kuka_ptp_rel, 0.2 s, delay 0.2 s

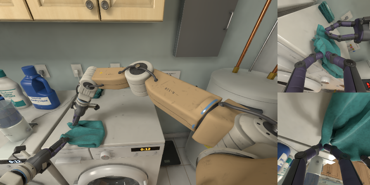R joints 99 10 -113 49 -45 20 -16, 625 -117 61, 36 38 -85, -88 43 -18, 0, tips 0 -9 147, 0 7 148. L joints 29 -9 -10 82 -48 -37 159, 539 -48 51, 55 -76 -35, -28 -57 78, 1, tips 0 10 144, 0 -7 143. Torso joints 457. Base. Head -45 31. Camera 90 -64 499, 60 -60 -52, -70 -71 0

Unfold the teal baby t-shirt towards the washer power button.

R: PTP_REL {A1 0.51, A2 0.15, A3 -0.70, A4 0.14, A5 0.27, A6 0.45, A7 -1.53}
L: PTP_REL {A1 -0.36, A2 0.11, A3 -0.25, A4 0.96, A5 0.16, A6 0.38, A7 -0.91}
L: GRIP(0.0)
